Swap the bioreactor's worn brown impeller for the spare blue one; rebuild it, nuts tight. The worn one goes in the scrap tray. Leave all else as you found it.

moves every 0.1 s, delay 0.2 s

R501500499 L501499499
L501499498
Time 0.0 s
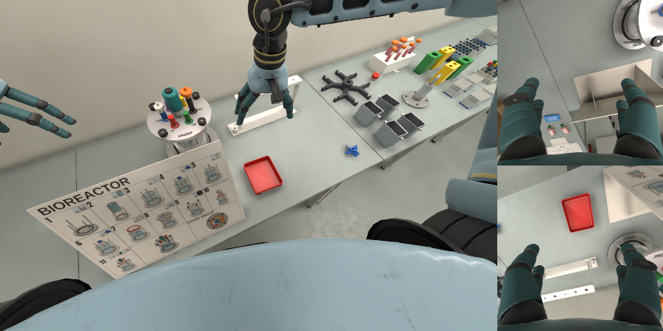C561 R508586339500600500401500483112t519434631i519566631m481566631r481434631e575513306 L385573314500600500599500516112t519566631i519434631m481434631r481566631e381511237

L499499497501498500500
L495498494501495499500
L489498490502490497500
L484498486503486496500
L481499483503482494500
L480502481503478492500
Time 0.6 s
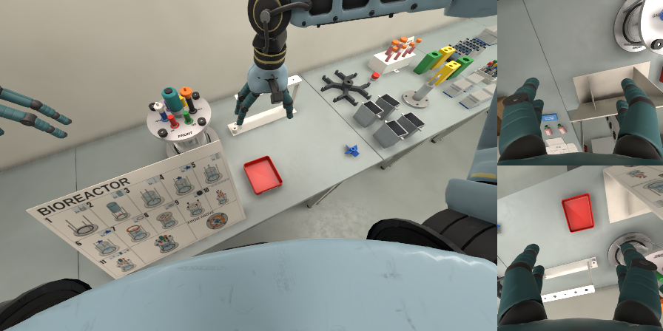C561 R508586339500600500401500483112t519434631i519566631m481566631r481434631e574513306 L382573312503600502597497525112t519566631i519434631m481434631r481566631e380513234

L482505479503476490500
L486510480503474487500
L492514482503474485500e488535476
L500519487502474482500e488540481
L510522494500476480500e487548490
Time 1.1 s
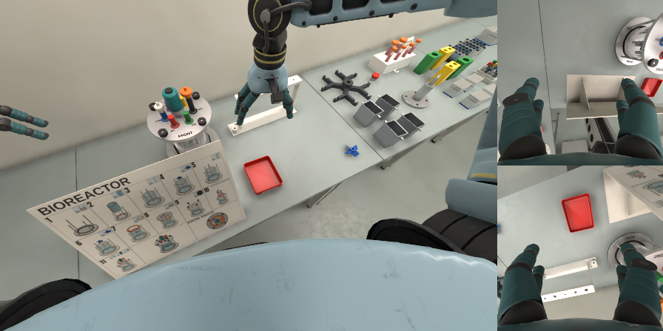C561 R508586339500600500401500483112t519434631i519566631m481566631r481434631e575513306 L376575305515598509582482554112t519566631i519434631m481434631r481566631e375523223

L522524503498479479500e488550498
L534522512497483479500e488552511
L545519520495488480500e490550522
L555513527494492483500e493547533
Re499499500 L563506530492496486500e496537543
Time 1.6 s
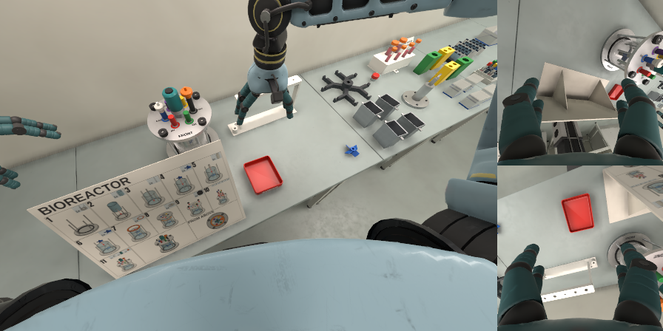C561 R508586339500600500401500483112t519434631i519566631m481566631r481434631e575513306 L384584306539591515556464574112t519566631i519434631m481434631r481566631e371542222

R502499499 L568499531491498490500e499527551
Re499500500 L570491530491501496500e503513556
L570485528491502502500e506500560
Re499500500 L565481523491503507500e510487558
Re499500500 L558479518492502512500e513476554
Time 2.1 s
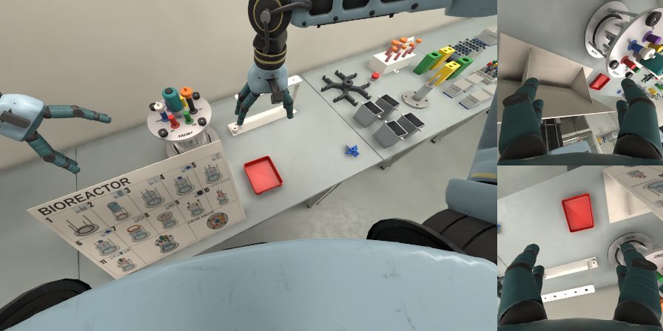C561 R508586339500600500401500483112t519434631i519566631m481566631r481434631e575513306 L409584318549587506550467580112t519566631i519434631m481434631r481566631e371552240

L549478514494500516500e515468547
L540478510495499519500e517461540
L531478507497497521500e519458534
L522479505498495521500e520458528
L514481503500494521500e519460520
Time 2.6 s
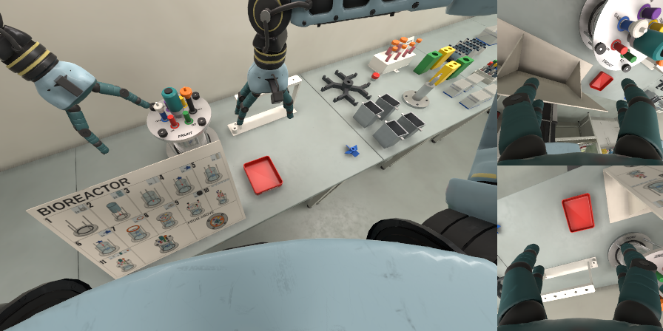C561 R508586339500600500401500483112t519434631i519566631m481566631r481434631e574512305 L427577324531595497555485582112t519566631i519434631m481434631r481566631e376540259

L508483502501493519500e518463514
L504485501502493517500e516468510
L502487500502494514500e513474506
L500490500502495511500e511480505
L500493500501497507500e507487503
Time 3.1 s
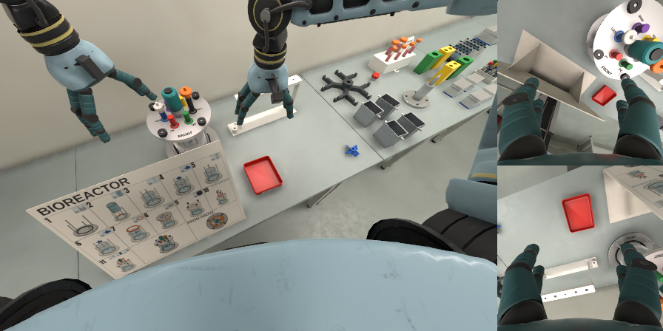C561 R508586339500600500401500483112t519434631i519566631m481566631r481434631e574512305 L430570325506600499550498587112t519566631i519434631m481434631r481566631e383527264

hold
hold
hold
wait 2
L501499498
hold
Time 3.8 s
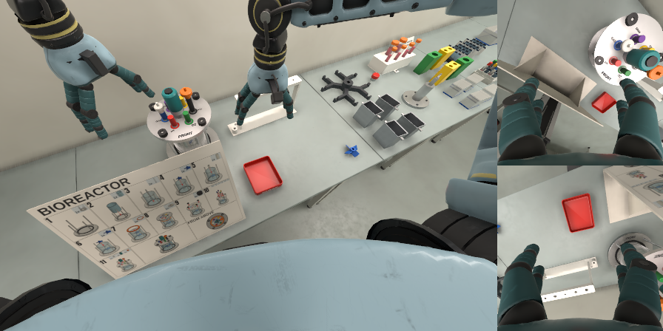C561 R508586339500600500401500483112t519434631i519566631m481566631r481434631e574512305 L430569325500600500548500588112t519566631i519434631m481434631r481566631e384523265

L501499498
L501499498
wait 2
R503491500t500507500i500493500m500493500r500507500 L504499500500499500500t500493500i500507500m500507500r500493500
R506484502500498500500t500512500i500488500m500488500r500512500 L507500502500498500500t500488500i500512500m500512500r500488500
R513481506500488500500t500511500 L514500505500496500500t500488500i500512500m500512500r500488500
R520483509500475500500t500511499i500489499m500489499r500511499 L521501508500494500500t500489500i500511500m500511500r500489500
R523488510500461500500t500511500i500489500m500489500r500511500 L530502512500491500500t500489500i500511500m500511500r500489500
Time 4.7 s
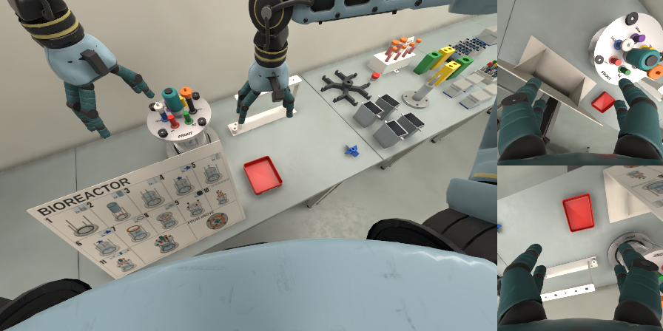C561 R509583340500600500402500482099t519443631i519558632m481558632r481442632e576512305 L431569326500600500546500589099t519557631i519442631m481442631r481558631e385523266

R522492510500450500500t500511500i500489500m500489500r500511500 L536503516500489500500t500489500i500511500m500511500r500489500
R520495509500444500500t500512500i500488500m500488500r500512500 L540503518501487500500t500489500i500511500m500511500r500489500
R519496509500441500500t500512500i500489500m500489500r500511500 L541503518501486500500t500489500i500511500m500511500r500489500
R519496508501440500500t500512500i500489500m500489500r500511500 L542503518501486500500t500496500i500509500m500509500r500491500
R520496509501439500500t500512500i500488500m500488500r500512500 L542503518501486500500t500496500i500504500m500504500r500496500e536493526
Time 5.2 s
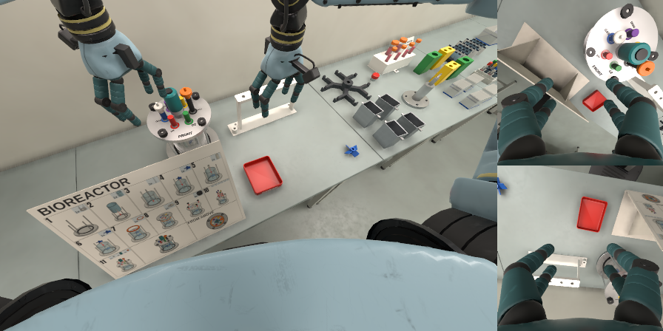C561 R516579344500600500427500432067t519460631i519542631m481542631r481458631e582516304 L443570331500600499534501594068t519541631i519457631m481457631r481543631e394521275

R522496509501439500500t500507500i500488500m500488500r500512500 L542503518501487500500t500499500
R523496511500439500500t500505500i500495500m500495500r500505500e513511498 L542503518501487500500t500490498i500513498m500513498r500487498
R524496511500439500500t500503500i500494500m500494500r500506500e512510498 L542503519501487500500t500499500i500501500m500501500r500499500
R524496512501439499500t500506498i500493498m500493498r500507498e511509498 L542503519501486500500t500490498i500516497m500516497r500484497
R525496512501439499500t500515495i500478493m500478493r500522493e511510498 L542504518500486499500t500504500i500496500m500496500r500504500
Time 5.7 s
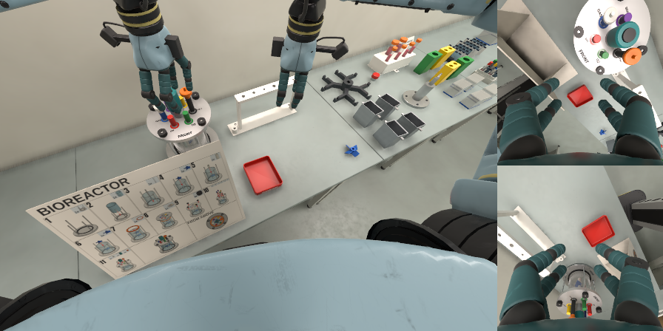C561 R524578348499600500500500400040t519473631i519529631m481529631r481471631e588521304 L459571339499600500517500599048t519532631i519467631m481467631r481533631e408518284

R524496511501439500500t500506499i500491498m500491498r500509498e510510498 L542504518500486499500
R525496511500439500500t500496501i500504501m500504501r500496501e509509498 L541504518501487499500t500506501
R524496511500439500500t500491503i500510503m500510503r500490503 L540503518501487500500
R524496511501439499500 L536503516501488500500
R523496511501441500500t500498501 L531502513501489500500
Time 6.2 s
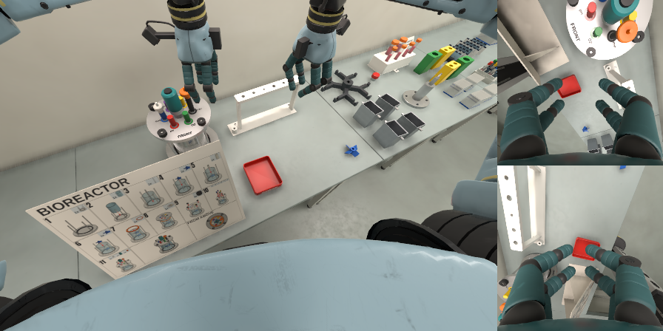C561 R534576353499600500573500431024t519479630i519519629m481519629r481481629e592525302 L475573347500600499498501600052t519535631i519466631m481466631r481534631e425520291

R519497509501451499500 L523502509501492500500
R514497506500463500500 L516501506501495499500
R508498503500477499500 L508500503501497499500
hold
hold
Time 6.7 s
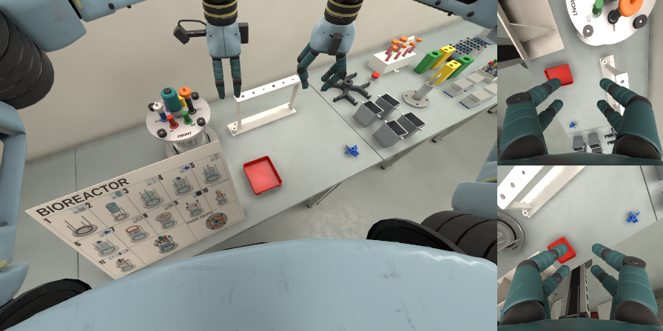C561 R542575357499600500600501492033t519475631i519524631m481524631r481476631e595528301 L486574351499600500486500599054t519535631i519465631m481465631r481535631e435522294

L500500498
hold
hold
hold
hold
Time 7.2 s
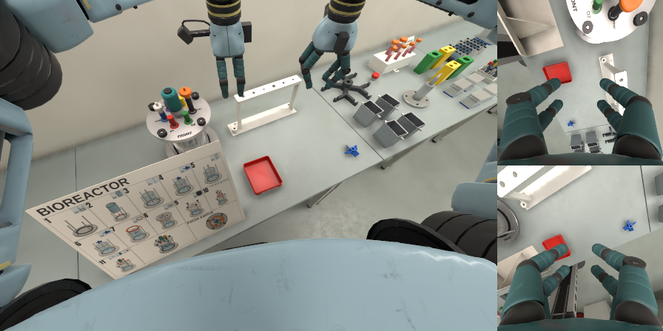C561 R542575357500600500600500499033t519475631i519524631m481524631r481476631e595528302 L487574352500600500485500599054t519535631i519465631m481465631r481535631e436522294

R498499498 L497499498
R498498497
L497499498
hold
R499499498
hold
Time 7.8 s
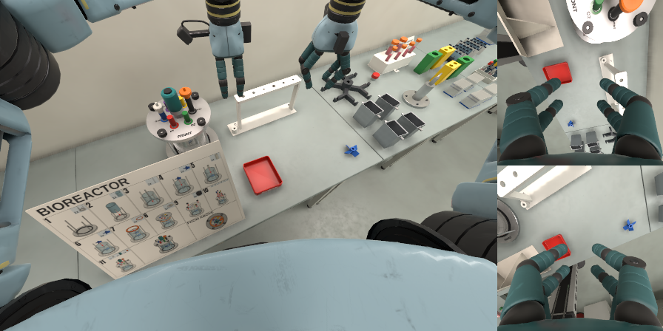C561 R542575357500600500600500499033t519475631i519524631m481524631r481476631e595527301 L486574352500600500485500599054t519535631i519465631m481465631r481535631e436522294

hold
B501504503
B506516511
B511531520
B514542528
B515546531
B514541527
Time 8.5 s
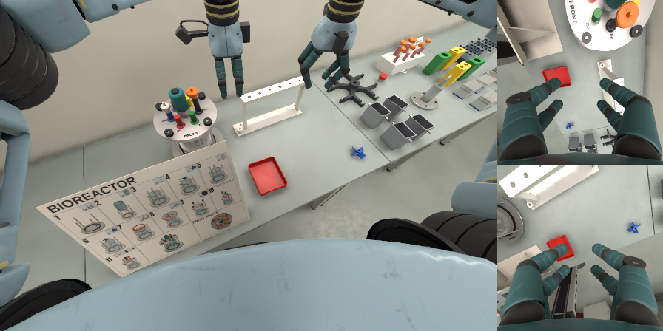C561 R540575357499600500600501499033t519475631i519524631m481524631r481476631e587527304 L485573352499600500485500599054t519535631i519465631m481465631r481535631e428522294

B510528518
B505512507
B508505501
B518508499
B527513500
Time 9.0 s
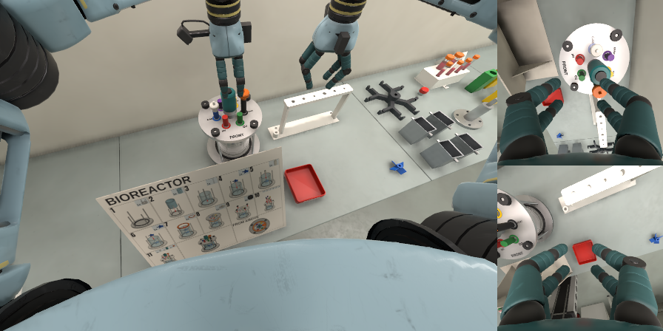C561 R544574356501600500600499499033t519475631i519524631m481524631r481476631e598528301 L488573351501600500485500599054t519535631i519465631m481465631r481535631e438522294

B527514500
B519511501
hold
hold
hold
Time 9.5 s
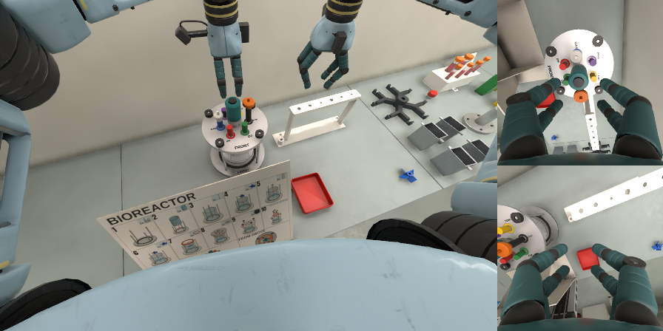C561 R543575356501600499600499499033t519475631i519524631m481524631r481476631e598527298 L487575351501600499485501599054t519535631i519465631m481465631r481535631e438521291

hold
hold
hold
hold
hold
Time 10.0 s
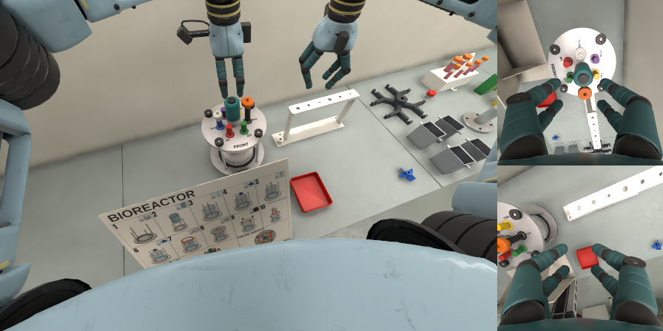C561 R542575357500600500600500499033t519475631i519524631m481524631r481476631e594527302 L486574352500600500485500599054t519535631i519465631m481465631r481535631e435522294

hold
hold
hold
hold
hold
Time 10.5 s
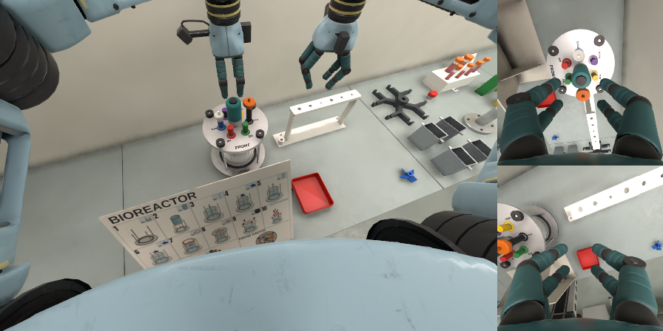C561 R542575357500600500600500499033t519475631i519524631m481524631r481476631e595528302 L486573352500600500485500599054t519535631i519465631m481465631r481535631e435522294

hold
hold
hold
hold
hold
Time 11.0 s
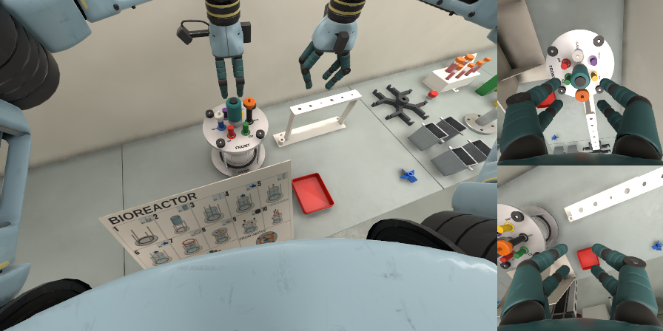C561 R542575357500600500600500499033t519475631i519524631m481524631r481476631e595527301 L486574352500600500485500599054t519535631i519465631m481465631r481535631e435522294

hold
L499510499
L500521499
L500534499
L500542499
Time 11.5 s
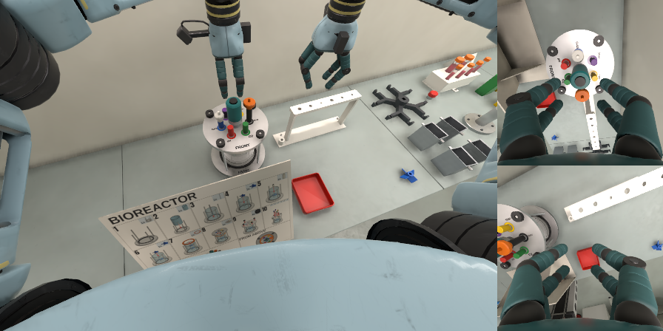C561 R542575357500600500600500499033t519475631i519524631m481524631r481476631e595527301 L486575352500600500485500599054t519535631i519465631m481465631r481535631e435523294

L499540499
L499533499
L499521498
hold
hold
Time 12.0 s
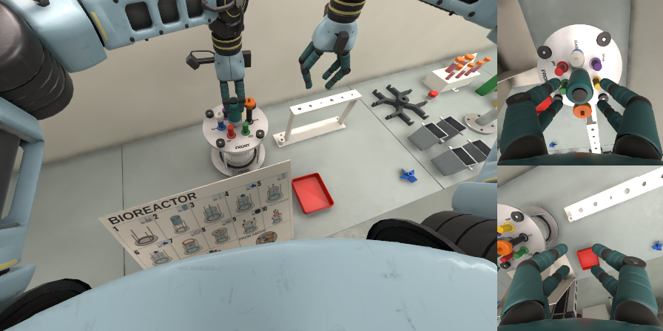C561 R542575357500600500600500499033t519475631i519524631m481524631r481476631e595527301 L487589352500600500485500599054t519535631i519465631m481465631r481535631e434528296

hold
hold
L499500499500501500500t500494500i500506500m500506500r500494500
Lt500488500i500512500m500512500r500488500
Lt500488500i500512500m500512500r500488500
Lt500488500i500512500m500512500r500488500
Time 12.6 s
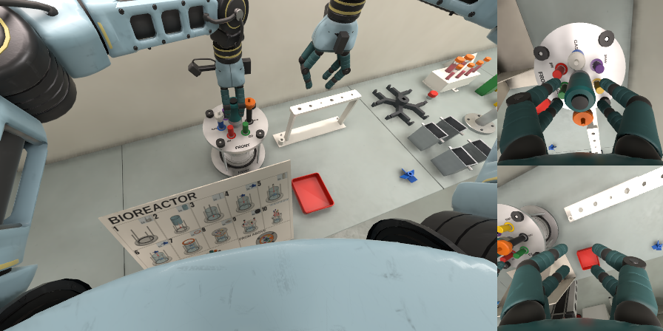C561 R542575357500600500600500499033t519475631i519524631m481524631r481476631e595527301 L487591352500600500485500599049t519532631i519467631m481467631r481533631e434529296

L499499498t500492500i500508500m500508500r500492500
Lt500489497i500516495m500517495r500484495
Lt500477488i500535480m500537480r500464480
Lt500471482i500543470m500545469r500456469
Lt500471482i500543469m500545467r500455467
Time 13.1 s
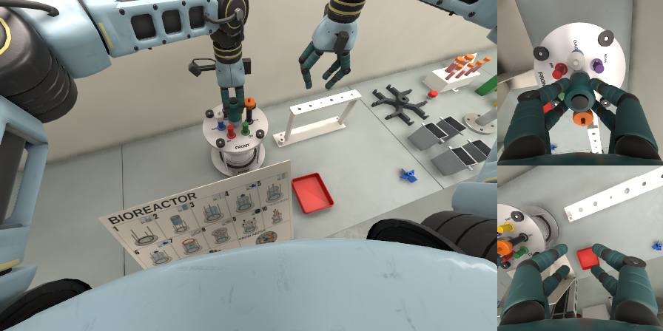C561 R542575357500600500600500499033t519475631i519524631m481524631r481476631e595527301 L487591352500600500486500599022t519519631i519481631m481479631r481521631e434529296

Lt499469480i500546463m500548461r500453462
L499497498t499466477i500548457m500550455r500450456
L499497498500499500500t499465476i500549454m500551452r500449453
L499495498
L500492498t498466476r500449452
L500490499
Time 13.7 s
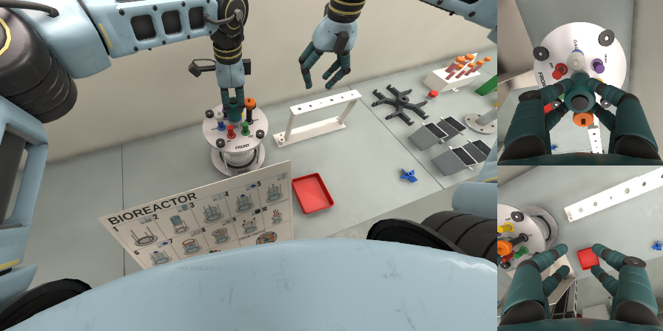C561 R542575357500600500600500499033t519475631i519524631m481524631r481476631e595527301 L487591352500600500486500599014t521513628i519483629m481481630r481519630e434529296

L500488499
L499487498
L499491498t497472482i500546461m500549459r500452460
Lt497469478i500548454m500551452r500449453
L499495499
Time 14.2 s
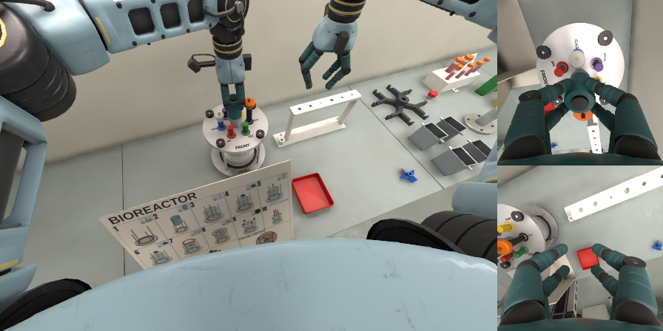C561 R542575357500600500600500499033t519475631i519524631m481524631r481476631e595527301 L487588352500600500485500599013t521513627i519483629m481481630r481519630e434528296

hold
hold
hold
hold
L498489498
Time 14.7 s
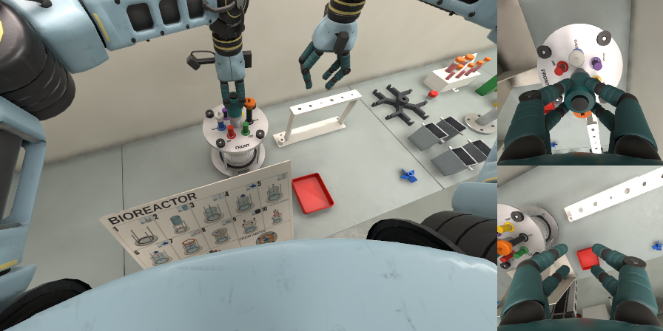C561 R542575357500600500600500499033t519475631i519524631m481524631r481476631e595527301 L487587352500600500485500599013t521512627i519483629m481481630r481519630e435527296

L496477497
L487461495
L475453491
L455461485
L438478480
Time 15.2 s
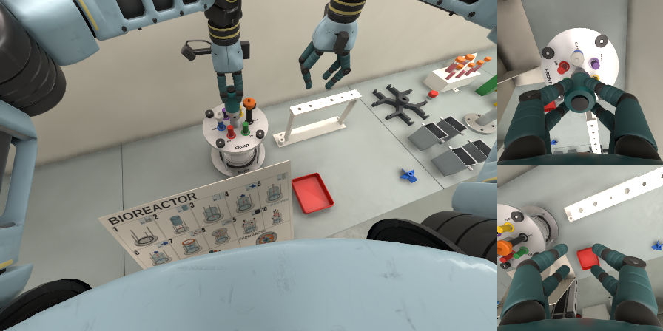C561 R542575357500600500600500499033t519475631i519524631m481524631r481476631e595527301 L484578351500600500485500599013t521512627i519483629m481481630r481519630e432523294

L429501478
L427521477e436503477
L434539479e443511478
L441553480e451518481
L450563482e459524485
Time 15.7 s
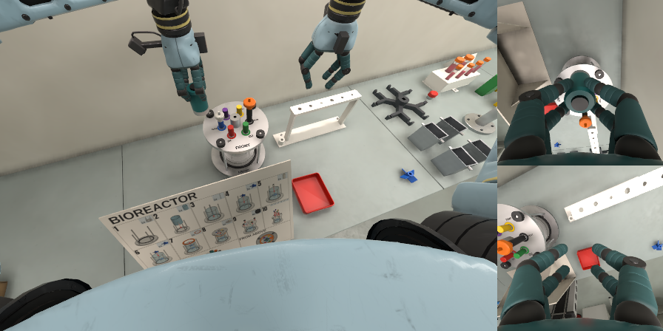C561 R542575357500600500600500499033t519475631i519524631m481524631r481476631e595527301 L460579345500600501485499599013t521512627i519483629m481481630r481519630e409521286

L456568484e467527488
L460571486e473529491
L463573487e478530493
L465573487e482530494
L465573487e485531495
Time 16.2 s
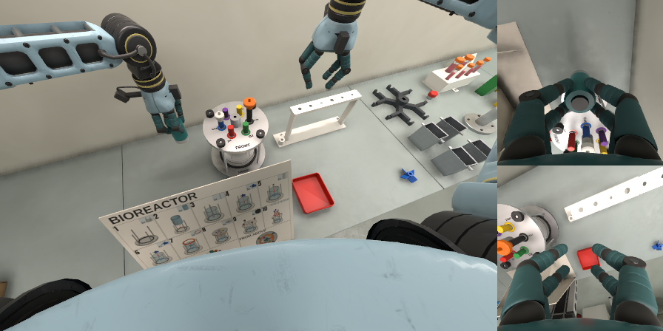C561 R542575357500600500600500499033t519475631i519524631m481524631r481476631e595527301 L442605339500600500485500599013t521512627i519483629m481481630r481519630e395531281

L466572487e488531496
L468568488e490530496
L475557490e494526498
L484543493e498520500
L491530496e501515502
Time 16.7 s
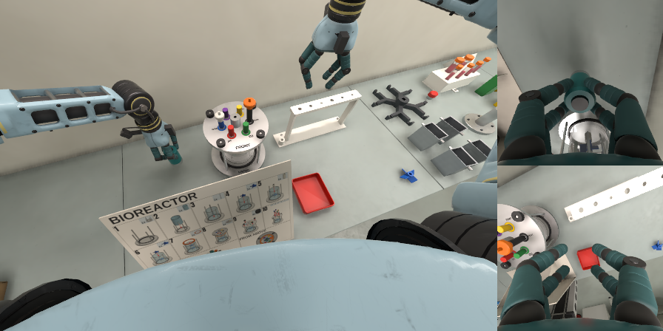C561 R542575357500600500600500499033t519475631i519524631m481524631r481476631e596527301 L429633335500600499485501599013t521512627i519483629m481481630r481519630e390543279

L497521497e504511505
hold
L500505499
L500501499
hold
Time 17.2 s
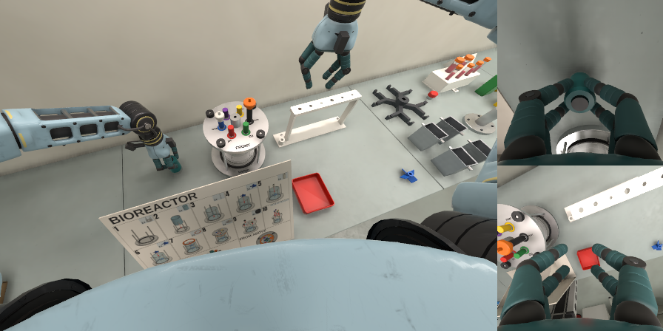C561 R542575357500600500600500499033t519475631i519524631m481524631r481476631e595528301 L427642335500600500485500599013t521512627i519483629m481481630r481519630e391547280

hold
L501501499t498472481i500546460m500549458r500452459
Lt497486493i500531482m500533481r500467481
Lt497504502i500503499m500506498r500494498
Lt497512504i500492502m500494501r500506501
Lt497513503i500491502m500493501r500506501
R500500500500501500500 L500499499t497512502i500491502m500494501r500505501
R498500500 L500490499t499506501i500494501
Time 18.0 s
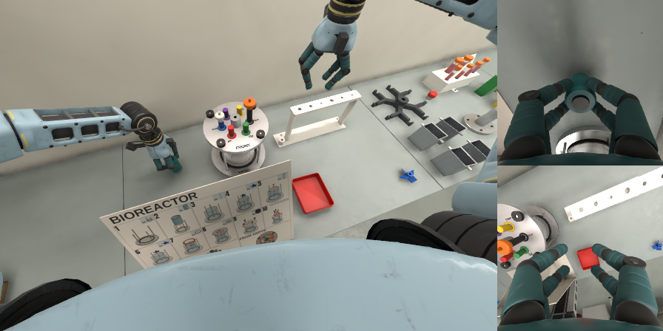C561 R542575357500600500600500499033t519475631i519524631m481524631r481476631e595528302 L427642335500600500485500599025t520520630i519480630m481478630r481522630e391547281

R495502501500502500500 L499478499t500500501i500499500m500499500r500501500
R490505502500504500500 L500459499t501497500m500501500r500499500
R484508505500507500500 L501442499m500501500r500499500
R478512509500510500500 L508430498
R472515511500513500500 L516427496500504500500i500501500
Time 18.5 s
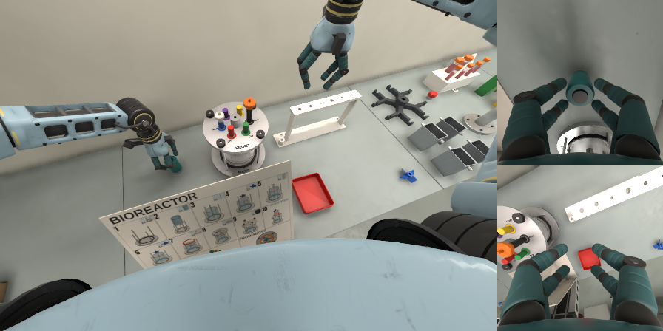C561 R540576358500600500600500496033t519475631i519524631m481524631r481476631e593528303 L427635335500600500485500599036t519526632i519474631m481474631r481526631e389543278

R469517513501514500500 L523438495500520500500e504473497
R467518514501515500500 L528454494499539500500
R466518514501516500500 L534468493499554500500
R465519514501516500500 L538476493499561500500
R465519514501516500500 L542480492500563500500
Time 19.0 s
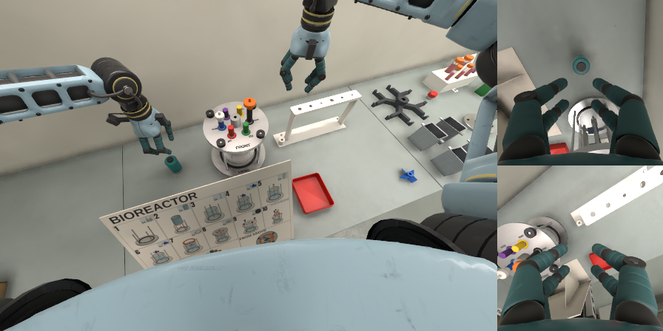C561 R530582363501600499598499479033t519475631i519524631m481524631r481476631e583528310 L434611334500600500509500600034t519525631i519475631m481475631r481525631e389533276

R465519514501516501500 L546482492500564500500
R465518514501516501500 L548483491500565500500e522495518
R466519514501516501500 L549484491500565499500e524496519
R466518514501516500500 L549484491500564499500e525495518
R467518513501515500500 L549485491500564499500
